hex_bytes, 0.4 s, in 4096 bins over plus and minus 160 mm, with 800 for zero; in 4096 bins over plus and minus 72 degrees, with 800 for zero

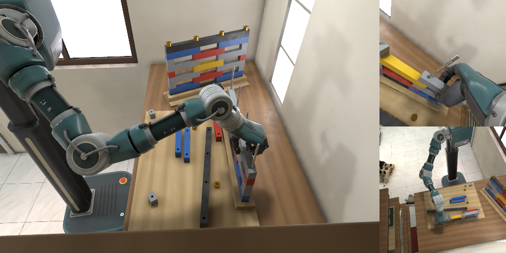R 160 563 474, 1 100 -3, 100 -1 2, 33, tips 15 22 124, 23 71 126, 6 71 125, -10 40 64, -21 39 57. Base. Camera 743, -1 70 72, 100 2 0

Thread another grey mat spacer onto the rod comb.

83362E6288138237F2A7B8008008008008008008008008008017FE80C8027F9814800800800
